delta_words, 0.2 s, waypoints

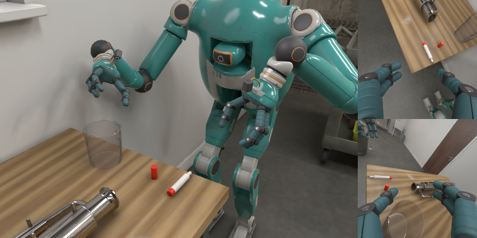R -188 353 829, 28 30 -91, -72 -56 -40, 72, tips 0 -49 146, 12 40 147, -12 40 147. L 148 396 698, -50 84 -18, -52 -13 84, 73, tips 0 50 146, 12 -40 147, -12 -40 147. Camera 570, 1 46 89, 100 -1 0

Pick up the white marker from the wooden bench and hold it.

R right 23 down 34 near 28 tipaway 5 ccw 7 tipleft 9 close 15t500509500i500494500m500494500 L left 45 down 38 away 9 tipaway 4 ccw 9 tipright 7 close 17t500491500i500510500m500510500
